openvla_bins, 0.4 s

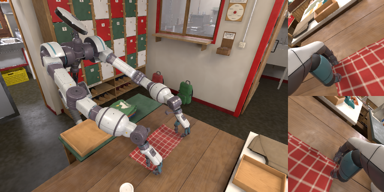R 51 435 988, -11 82 57, 79 42 -45, 31, tips 21 32 153, 30 84 154, 6 83 155. L 277 286 1245, -11 82 56, -80 -41 44, 30, tips 21 -32 153, 30 -84 154, 6 -82 154. Base. Camera 902, 2 -86 -51

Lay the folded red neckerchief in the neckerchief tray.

134 120 117 128 128 128 65 128 128 128 128 128 128 128 128 128 134 120 117 128 128 128 65 128 128 128 128 128 128 128 128 128 128 128 128
